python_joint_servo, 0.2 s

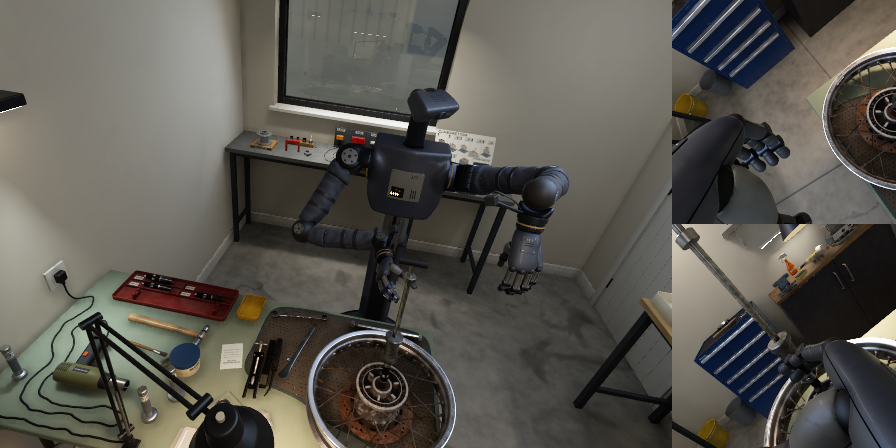R joints 35 26 -74 121 -31 -70 152, 501 44 364, 57 78 -26, 81 -59 0, 75, tips 15 2 124, 24 92 126, 6 92 125, -10 41 65, -22 39 59. L joints 121 34 -108 64 104 -87 30, 622 250 587, -34 -1 -94, -94 -3 34, 57, tips 15 -11 124, 21 -83 125, 4 -83 125, -12 -83 122, -27 -86 109. Torso joints 851. Base. Camera 1415 -92 1157, -84 -10 -54, -18 98 11
right.servo_j([0.610, 0.449, -1.291, 2.115, -0.533, -1.226, 2.658])
right.gripper.move(0.075)
right.move_thumb(0.015, 0.002, 0.124)
right.move_index(0.024, 0.092, 0.126)
right.move_middle(0.006, 0.092, 0.125)
right.move_ring(-0.010, 0.041, 0.065)
right.move_little(-0.022, 0.039, 0.059)
left.servo_j([2.120, 0.592, -1.879, 1.123, 1.823, -1.518, 0.519])
left.gripper.move(0.057)
left.move_thumb(0.015, -0.011, 0.124)
left.move_index(0.021, -0.083, 0.125)
left.move_middle(0.004, -0.083, 0.125)
left.move_ring(-0.012, -0.083, 0.122)
left.move_little(-0.027, -0.086, 0.109)
torso.move(0.851)
base.move(0.000, 0.000, 0.000)

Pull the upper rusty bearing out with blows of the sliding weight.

right.servo_j([0.616, 0.446, -1.287, 2.127, -0.520, -1.236, 2.647])
right.move_little(-0.021, 0.039, 0.059)
left.servo_j([2.126, 0.586, -1.877, 1.111, 1.827, -1.527, 0.513])
left.move_ring(-0.012, -0.083, 0.121)
left.move_little(-0.027, -0.086, 0.110)
torso.move(0.827)
